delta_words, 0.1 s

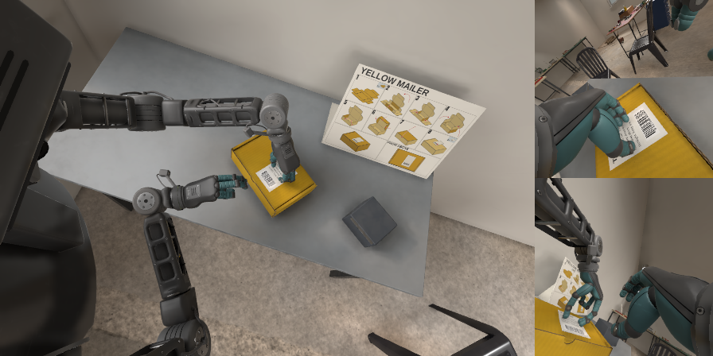R 17 741 237, 86 49 15, 49 -87 6, 50, tips 15 14 124, 24 79 125, 6 79 125, -10 41 66. L 150 822 324, -1 100 2, -57 -2 82, 35, tips 15 -21 124, 23 -72 125, 7 -71 125, -10 -40 66. Base. Camera 913, 13 93 34, 99 -14 0

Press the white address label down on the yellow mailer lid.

R left 1 down 1 near 1 tipaway 0t500500500i500500500r500500499 L left 1 down 5 tipaway 0 open 1t500500500i500499500m500499501r500500500 B500500500
